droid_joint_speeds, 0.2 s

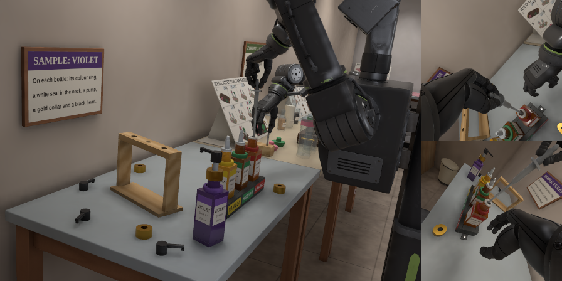R joints 110 82 -101 136 106 -58 -13, 364 -198 971, 0 0 -100, 41 91 0, 37, tips 13 15 104, 20 64 105, 5 64 105, -9 34 56, -18 33 50. L joints 150 6 -105 109 109 -66 90, 370 -98 1122, 0 0 -100, -99 16 0, 4, tips 13 -30 104, 20 -47 106, 4 -45 105, -8 -36 47, -18 -35 43. Torso joints 644. Base. Camera -52 1079 1249, 41 -88 -24, -89 -44 9

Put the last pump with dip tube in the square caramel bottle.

[0.00, 0.00, 0.00, 0.00, 0.00, 0.00, 0.00, 0.54, 0.000, 0.000, 0.000, 0.000, 0.000, 0.000, 0.000, 0.000, 0.000, 0.000, 0.000, 0.000, 0.000, 0.000, 0.000, 0.01, 0.01, -0.02, 0.08, -0.06, 0.05, 0.09, 1.00, 0.000, 0.000, 0.000, 0.000, 0.000, 0.000, 0.000, 0.000, 0.000, 0.000, 0.000, 0.000, 0.000, 0.000, 0.000, 0.000, 0.000, 0.000, 0.00]
